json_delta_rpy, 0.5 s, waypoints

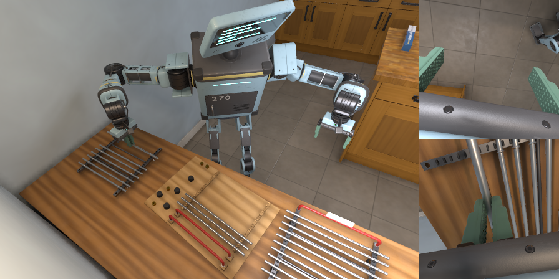R 288 -512 958, 0 0 -100, 80 -60 0, 9. L 399 402 980, 0 0 -100, -64 -76 1, 110. Base. Camera 1094 -106 1754, -70 -2 -71, 5 100 -8

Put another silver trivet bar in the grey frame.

{"right": {"position": {"x": -74.5, "y": -90.8, "z": -0.9}, "rotation": {"roll": 0.1, "pitch": 0.1, "yaw": 1.2}, "grip": 0.00}, "left": {"position": {"x": 0.0, "y": 0.1, "z": 0.0}}}
